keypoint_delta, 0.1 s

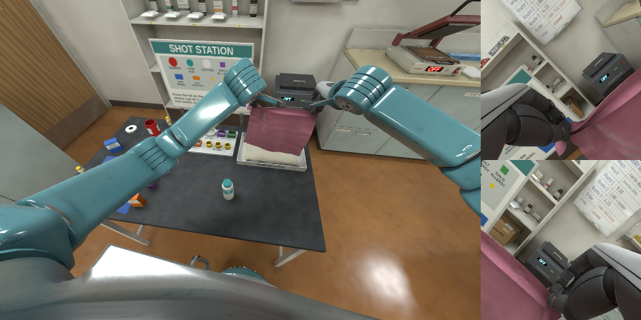R 242 311 459, 4 95 31, 14 -31 94, 0, tips 18 44 122, 21 56 123, 4 45 124. L 46 311 485, 4 95 30, -13 31 -94, 0, tips 15 -54 122, 21 -63 125, 4 -60 123. Base. Camera 607, 0 78 63, 100 0 0

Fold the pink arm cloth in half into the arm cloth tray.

R500500500500500500500500500t502526486i499485493m500491494 L500500500t505472484i498522491m501505498 B500500500
